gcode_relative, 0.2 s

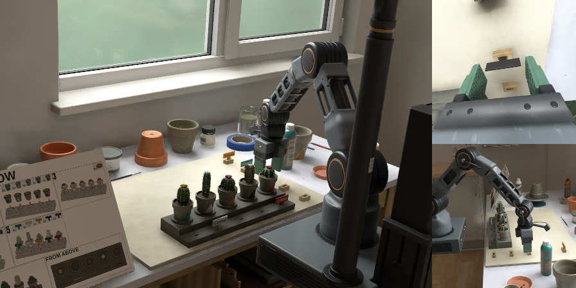R 509 -174 56, 3 0 -100, 1 -100 0, 65. Base. Camera -789 1238 846, 69 -63 -35, -65 -75 7

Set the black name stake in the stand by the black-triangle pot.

G91 G1 X0.1 Y-0.5 Z-5.9
